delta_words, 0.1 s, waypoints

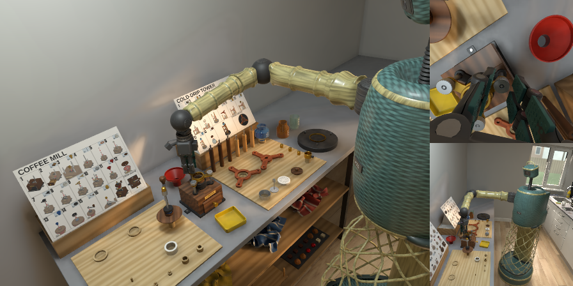R -198 798 1119, 0 100 1, 9 -1 100, 31. Base. Camera 968, -6 52 85, 99 11 0

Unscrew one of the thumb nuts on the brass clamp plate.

R left 1 up 1 cw 36 B500500500
